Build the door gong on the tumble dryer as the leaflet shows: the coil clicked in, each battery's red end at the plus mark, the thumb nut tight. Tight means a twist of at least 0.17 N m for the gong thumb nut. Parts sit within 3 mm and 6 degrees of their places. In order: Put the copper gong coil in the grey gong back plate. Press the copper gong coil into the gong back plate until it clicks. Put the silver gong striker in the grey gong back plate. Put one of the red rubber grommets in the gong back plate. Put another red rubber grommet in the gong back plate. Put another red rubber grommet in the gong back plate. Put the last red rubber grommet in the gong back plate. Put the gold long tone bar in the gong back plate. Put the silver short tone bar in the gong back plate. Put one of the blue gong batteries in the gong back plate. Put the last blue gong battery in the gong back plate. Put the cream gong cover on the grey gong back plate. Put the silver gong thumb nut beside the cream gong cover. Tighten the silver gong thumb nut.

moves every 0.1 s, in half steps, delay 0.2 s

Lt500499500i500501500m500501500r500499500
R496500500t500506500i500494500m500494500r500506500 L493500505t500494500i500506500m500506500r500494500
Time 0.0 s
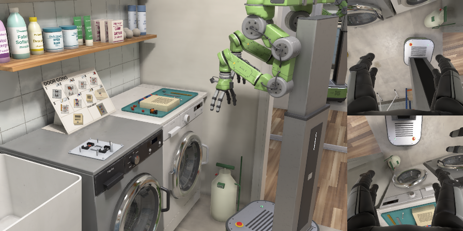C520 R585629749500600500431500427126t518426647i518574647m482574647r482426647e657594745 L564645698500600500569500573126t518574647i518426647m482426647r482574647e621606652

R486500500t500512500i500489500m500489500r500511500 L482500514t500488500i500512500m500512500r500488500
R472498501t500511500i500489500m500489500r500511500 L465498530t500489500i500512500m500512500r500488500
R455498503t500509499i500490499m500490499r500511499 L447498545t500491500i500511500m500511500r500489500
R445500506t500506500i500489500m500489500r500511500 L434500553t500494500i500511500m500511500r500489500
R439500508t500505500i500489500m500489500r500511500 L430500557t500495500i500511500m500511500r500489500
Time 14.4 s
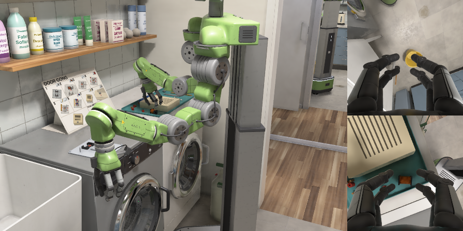C520 R470662761526594523567500426048t518468647i518532646m482532646r482468646e513618699 L448655503505600494561492421024t518520647i518480647m482480646r482520646e498621555

hold
hold
R504500502
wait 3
R504508502500502500500e498510502
R508520505500506500500
R509530507500508500500
R509534507500508500500
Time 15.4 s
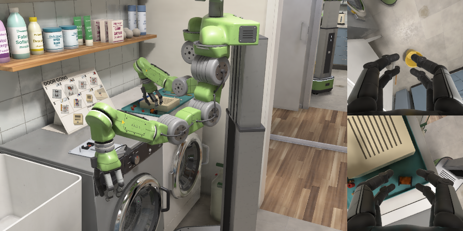C520 R471663761526594523566500425048t518468647i518532646m482532646r482468646e513619699 L448655502505600494561492421024t518520647i518480647m482480646r482520646e498621555

R508528505500506500500
R504520502
hold
hold
hold
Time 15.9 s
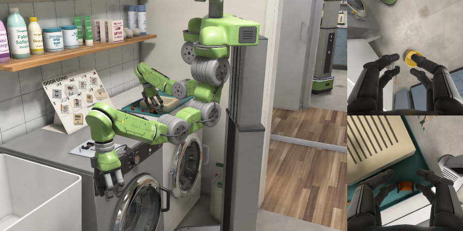C520 R472670763527594521562500421048t518468647i518532646m482532646r482468646e513623699 L448655503505600494561492421024t518520647i518480647m482480646r482520646e498621555

R502500500
Rt500503500i500497500m500497500r500503500
Rt500505500i500495500m500495500r500505500
Rt500505500
Rt500505500i500495500m500495500r500505500
Rt500505500i500495500m500495500r500505500
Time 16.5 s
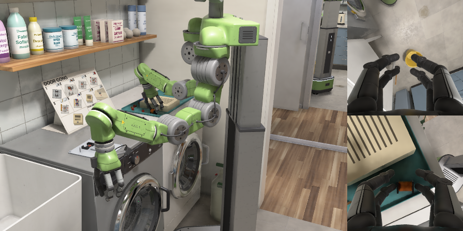C520 R472670763527594521562500422044t518470647i518530646m482530646r482470646e513624699 L448655503505600494561492421024t518520647i518480647m482480646r482520646e498621555

Rt500504499i500495499m500495499r500505499
Rt500513496i500481494m500480494r500520494
Rt500521490i500469486m500467485r500533485
Rm500467485r500533485
Rt500490504i500513505m500498500r500503500
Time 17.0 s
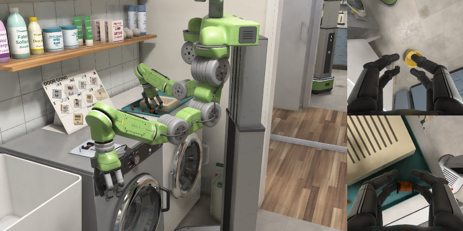C520 R472670763527594521562500422017t518483644i518516644m482525646r482474646e513624699 L448655503505600494561492421024t518520647i518480647m482480646r482520646e498621555

Rm500498501r500503501
Rm500497501
Rm500495500r500505500
Rm500494499r500506499
Rm500494499 L502498502
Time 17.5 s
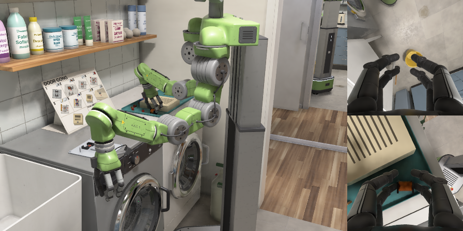C520 R472670763527594522562500422025t518478646i518520646m482527647r482474647e513624699 L448655502505600494561492421024t518520647i518480647m482480646r482520646e498621555

Rm500493499r500507499
hold
Rm500492498r500508498
Rr500509498
R502498500m500491498
R502484500m500491498r500510498
R500466500m500490497r500510497
R491458493500504500500r500511497
R476460483500506500500m500489497
R451474471500510500500r500512496
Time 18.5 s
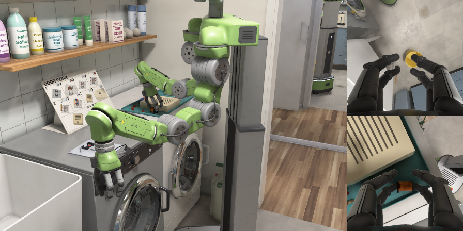C520 R472667763527594521562500422029t518477647i518522646m482526647r482474648e513622699 L448655503505600494561492421024t518520647i518480647m482480646r482520646e498621555

R430488458498516500500m500488497
R417494449498518502500r500513496
R411492444500520502500m500487496
R412492440500520502500r500513496
R417492435500520502500m500486496r500514496
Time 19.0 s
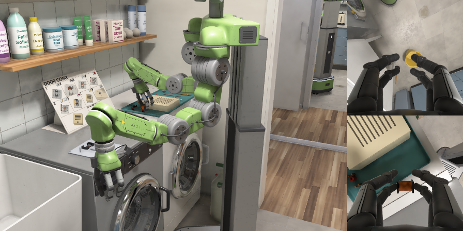C520 R460661755530594518554500416029t518477647i518522646m482526647r482475647e503616702 L448655503505600494561492421024t518520647i518480646m482480646r482520646e498621555

R428492424500522502500
R437492415500524502500m500485496
R452494408498524502500m500485495r500515495
R464496402498522502500m500484495
R479498397498522502500r500516495
